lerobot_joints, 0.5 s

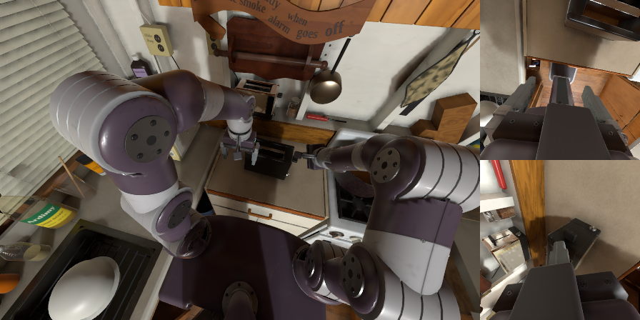R joints 3 -7 50 104 107 16 -37, 483 -153 1126, 60 23 -77, -72 -27 -64, 0. L joints -18 6 -7 127 0 54 18, 335 100 1221, 0 0 -100, 0 -100 0, 94. Torso joints 834. Camera 10 17 1698, 55 14 -83, 24 -97 0
{"right_j1.pos": 3.1, "right_j2.pos": -7.0, "right_j3.pos": 50.1, "right_j4.pos": 104.4, "right_j5.pos": 107.5, "right_j6.pos": 15.9, "right_j7.pos": -37.0, "right_grip.pos": 0, "left_j1.pos": -17.9, "left_j2.pos": 6.0, "left_j3.pos": -6.9, "left_j4.pos": 126.6, "left_j5.pos": 0.0, "left_j6.pos": 54.3, "left_j7.pos": 17.9, "left_grip.pos": 100, "t1.pos": 834.2}

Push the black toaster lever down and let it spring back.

{"right_j1.pos": 1.0, "right_j2.pos": -3.3, "right_j3.pos": 63.5, "right_j4.pos": 89.2, "right_j5.pos": 116.1, "right_j6.pos": 15.9, "right_j7.pos": -44.5, "right_grip.pos": 0, "left_j1.pos": -17.9, "left_j2.pos": 5.9, "left_j3.pos": -6.9, "left_j4.pos": 126.7, "left_j5.pos": 0.0, "left_j6.pos": 54.3, "left_j7.pos": 17.9, "left_grip.pos": 100, "t1.pos": 834.2}
